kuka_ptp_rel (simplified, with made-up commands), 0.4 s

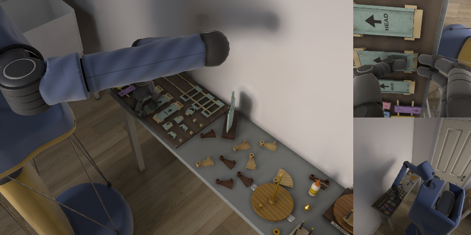R joints 88 19 -121 120 -64 -17 2, 525 -19 819, 1 -1 -100, -99 -11 0, 23, tips 0 -23 159, 15 23 161, -15 22 160. Torso joints 799. Base. Camera 58 -1063 2033, 34 56 -75, 82 -57 -5

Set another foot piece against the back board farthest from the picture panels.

PTP_REL {A1 1.60, A2 1.63, A3 0.23, A4 1.91, A5 -0.44, A6 0.82, A7 0.12}
GRIP(22.3)
SET_index({index_x 0.0, index_y -0.5, index_z -1.0})
SET_torso({t1 -1.2})
